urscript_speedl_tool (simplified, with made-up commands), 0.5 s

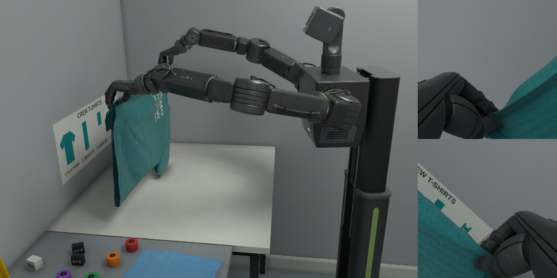R -213 328 1853, -25 97 4, -95 -26 16, 0, tips 14 31 104, 19 44 106, 6 44 107, -11 39 102, -23 40 91. L -316 329 1255, -57 82 9, 81 58 -14, 0, tips 14 -34 103, 19 -46 107, 5 -45 106, -11 -39 102, -24 -40 92. Base. Camera 775, -1 34 94, 100 3 0

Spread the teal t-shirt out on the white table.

right: speedl(in_tool([-0.026, 0.008, 0.003, 0.00, -0.01, 0.02]), a=5)
right: rq_move(255)
right: set_thumb([0.000, 0.000, 0.000])
right: set_index([0.000, 0.000, 0.000])
right: set_middle([0.000, 0.000, 0.000])
right: set_ring([0.000, 0.000, 0.000])
right: set_little([0.000, 0.000, 0.000])
left: speedl(in_tool([0.026, -0.016, 0.011, -0.01, 0.01, 0.01]), a=5)
left: rq_move(254)
left: set_thumb([0.000, 0.000, 0.000])
left: set_index([0.000, 0.000, 0.000])
left: set_middle([0.000, 0.000, 0.000])
left: set_ring([0.000, 0.000, 0.000])
left: set_little([0.000, 0.000, 0.000])
set_base([-0.014, 0.016, 0.023])
